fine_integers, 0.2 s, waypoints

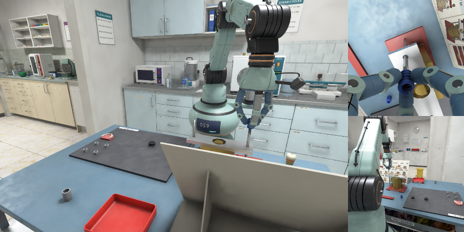R 555 230 1085, 1 0 -100, 62 -78 1, 15, tips 0 -15 146, 13 8 146, -14 8 146. Base. Camera 1071 222 1262, -86 -39 -32, -41 91 0
55479,22970,108539,29592,10327,174,1459,0,-1478,14636,1333,757,14620,-1354,810,14644,0,0,0

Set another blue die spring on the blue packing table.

54652,23858,109980,29525,10521,181,34,0,-1041,14442,790,493,14387,-662,394,14337,10,3,0
